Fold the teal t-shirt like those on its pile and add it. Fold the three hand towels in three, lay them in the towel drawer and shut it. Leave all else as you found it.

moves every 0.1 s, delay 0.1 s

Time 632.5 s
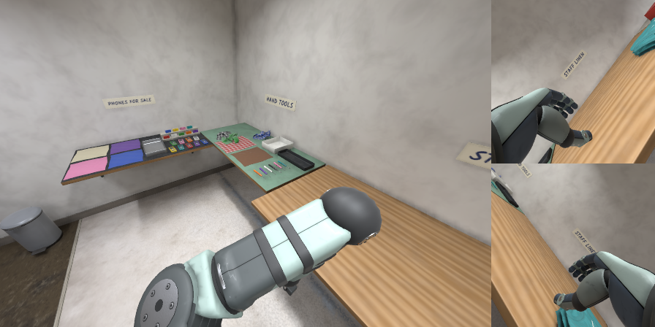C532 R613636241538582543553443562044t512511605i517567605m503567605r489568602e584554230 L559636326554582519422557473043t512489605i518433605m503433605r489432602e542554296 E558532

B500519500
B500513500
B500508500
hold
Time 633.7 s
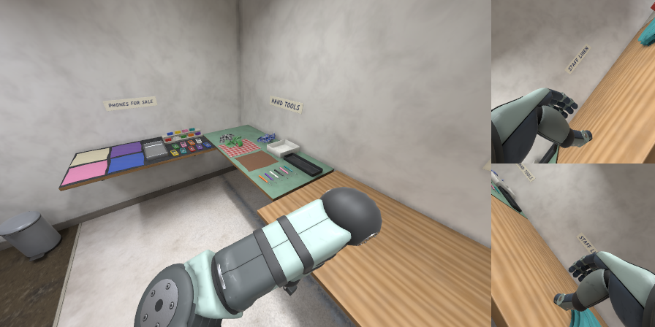C532 R613636242538582543553443562044t512511605i517567605m503567605r489568602e583554233 L559636326554582519422557474043t512489605i518433605m503433605r489432602e541554298 E558532

B518532508
B519535509
B521538510
B523541510
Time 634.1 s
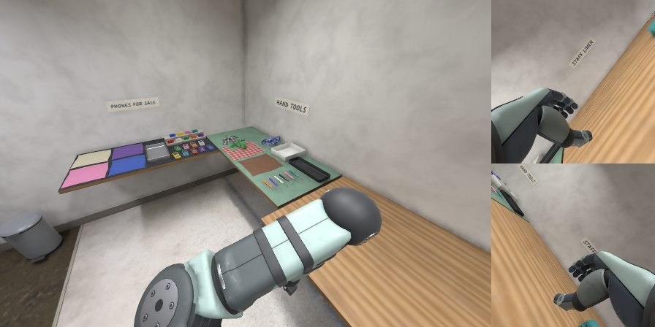C532 R613636242537582544554443562044t512511605i517567605m503567605r489568602e583554232 L559636326554582519422557474043t512489605i518433605m503433605r489432602e541554297 E558532

B525544511
B526547512
B528549512
B529551513
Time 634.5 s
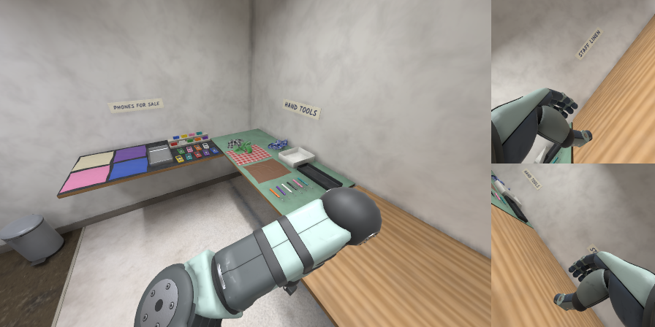C532 R613636242537582544554442562044t512511605i517567605m503567605r489568602e583554232 L559636326554582519422557474043t512489605i518433605m503433605r489432602e541554297 E558532

B530554514
B531556514
B533559514
B534560515
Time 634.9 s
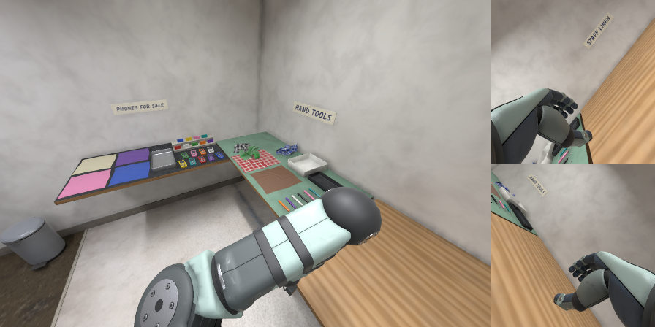C532 R613636242538582544553442562044t512511605i517567605m503567605r489568602e583554231 L559636326554582519422557474043t512489605i518433605m503433605r489432602e541554297 E558532

B534561515
B535563516
B535564516
B536565516
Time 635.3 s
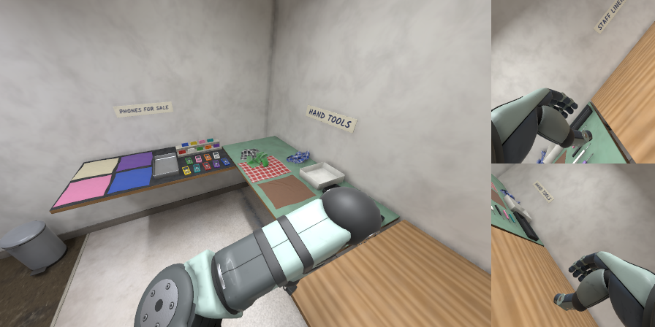C532 R612636242538582543553443562044t512511605i517567605m503567605r489568602e583554236 L559636326554582519422557474043t512489605i518433605m503433605r489432602e540554301 E558532

B536566516
B537566517
B537566517
B537566516
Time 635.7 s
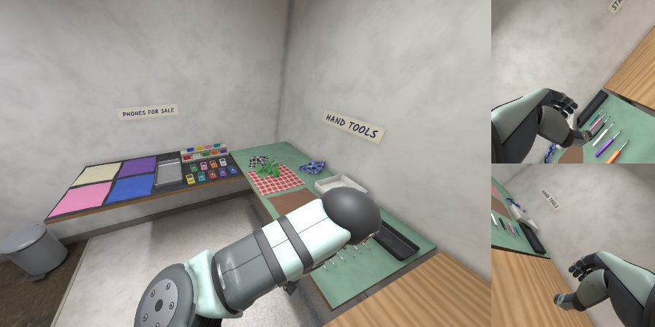C532 R613636241538582544553443562044t512511605i517567605m503567605r489568602e583554231 L559636326554582519422557474043t512489605i518433605m503433605r489432602e541554296 E558532

B537566516
B537567517
B537566517
B536565516
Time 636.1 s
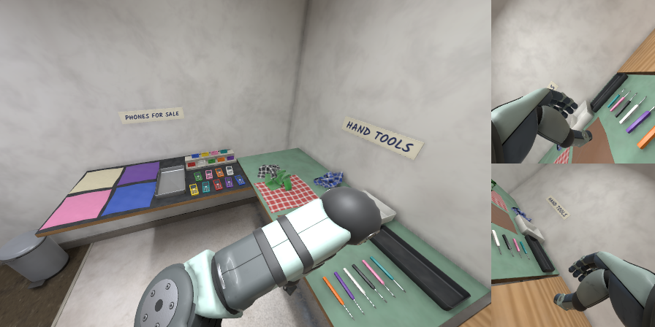C532 R612636242538582544553443562044t512511605i517567605m503567605r489568602e583554236 L559636326554582519422557474043t512489605i518433605m503433605r489432602e541554301 E558532

B535564516
B535564516
B535562515
B534560515
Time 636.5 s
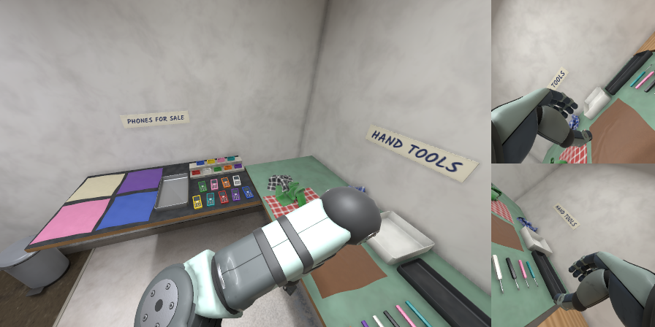C532 R612636241538582543553443562044t512511605i517567605m503567605r489568602e583554235 L559636326554582519422557474043t512489605i518433605m503433605r489432602e541554300 E558532

B532558515
B531556514
B531555513
B529552513
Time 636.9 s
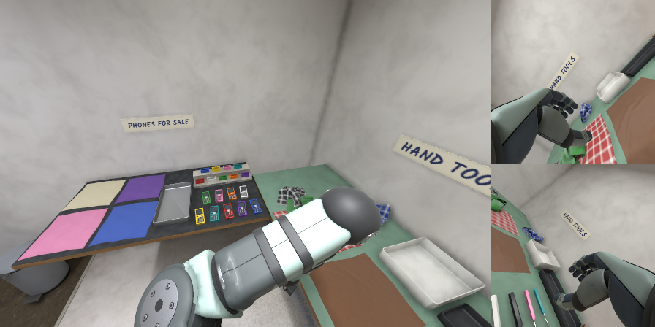C532 R612636241538582543553443562044t512511605i517567605m503567605r489568602e583554234 L559636326554582519422557474043t512489605i518433605m503433605r489432602e541554299 E558532

B528550513
B526547512
B525544511
B523541510
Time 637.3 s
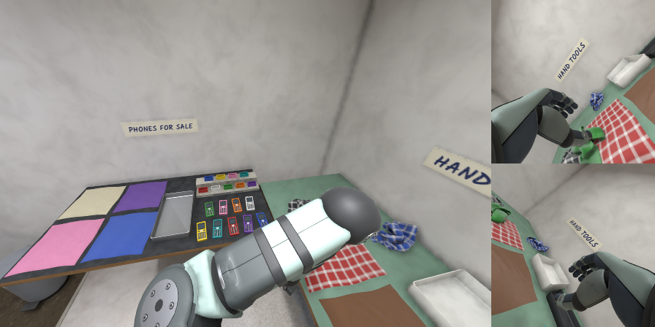C532 R613636241538582543553443562044t512511605i517567605m503567605r489568602e583554230 L559636326554582519422557473043t512489605i518433605m503433605r489432602e541554296 E558532

B522539509
B520535509
B518532508
B516529507
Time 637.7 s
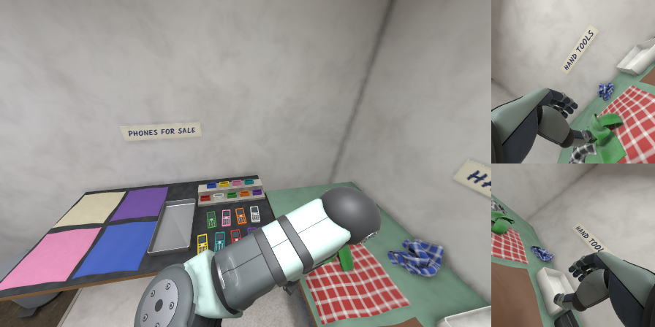C532 R613636241538582543553443562044t512511605i517567605m503567605r489568602e584554230 L559636326554582519422557474043t512489605i518433605m503433605r489432602e541554296 E558532

B514526506
B513522506
B511518505
B508514504
